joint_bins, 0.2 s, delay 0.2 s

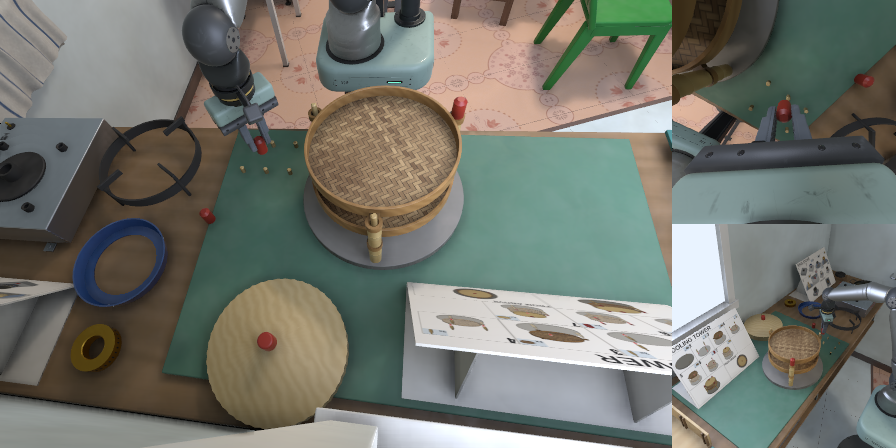R joints 21 18 6 101 -2 61 -56, 509 -139 130, 0 0 -100, 66 -75 0, 21. Torso joints 485. Camera 954 124 668, -45 -15 -88, -11 99 -11

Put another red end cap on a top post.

120 116 132 124 129 144 140 0 128
